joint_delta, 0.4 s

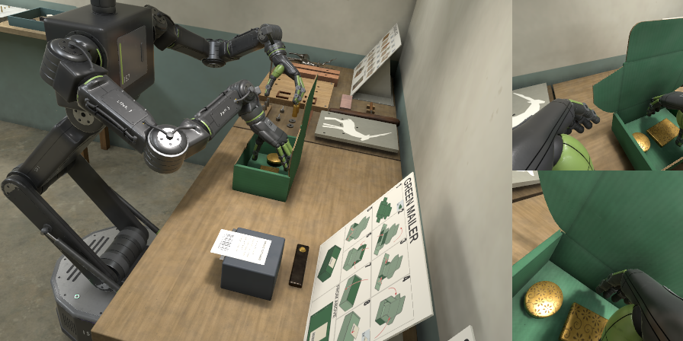R joints 65 17 -72 97 31 -90 72, 532 -10 874, 1 1 -100, 100 -4 1, 85, tips 15 -4 125, 21 96 125, 4 97 125, -12 97 122, -27 97 106. L joints 43 51 -24 106 78 -72 38, 508 203 991, -9 -57 -82, -99 14 1, 80, tips 15 1 124, 21 -94 125, 4 -94 125, -12 -94 122, -27 -96 107. Torso joints 383. Base. Camera 666 -1060 1507, -14 83 -54, 97 23 10

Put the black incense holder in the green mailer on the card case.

R556545552554576439466499t500500500i500500500m500500500r500500500 L502500499501499499502500t500500500i500500500m500500500r500500500l500500500 B500500500
